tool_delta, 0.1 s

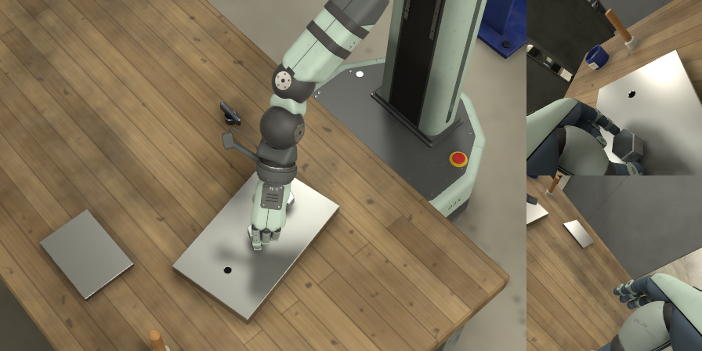R -136 1050 1080, 0 100 0, -76 0 -65, 81, tips 13 -10 103, 18 89 104, 3 90 105, -11 90 102. L -46 1311 672, -11 99 0, 9 1 100, 25, tips 13 -14 104, 13 -65 105, 6 -37 62, -9 -34 55. Camera 1353, -3 86 51, 100 3 0

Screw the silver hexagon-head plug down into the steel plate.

R500500500500500500500 L501501501507505447501t500501500i500500500m500501499r500500500
